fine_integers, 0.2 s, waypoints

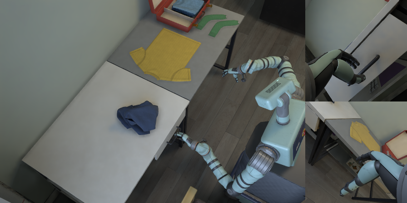R 502 -272 209, 0 0 -100, 100 0 0, 81, tips 13 -10 103, 18 89 104, 3 90 105. L 624 208 47, 77 -1 -64, -64 0 -77, 29, tips 13 -18 104, 18 -60 105, 3 -60 106. Base. Camera 214 977 1955, 31 -41 -86, -85 -53 -6
50161,-27168,20928,-22231,-22183,34,8060,1264,-1036,10330,1783,8899,10428,340,8962,10528,62425,20824,4701,-17014,17064,-8010,2919,1282,-1818,10419,1765,-5982,10497,329,-6012,10556,0,0,0

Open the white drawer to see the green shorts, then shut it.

50157,-27174,20925,-22227,-22178,30,8060,1258,-1031,10331,1784,8896,10429,337,8961,10529,62866,20808,4338,-17016,17063,-8000,2966,1305,-1735,10475,1762,-5989,10495,332,-6030,10585,-4,-3,0
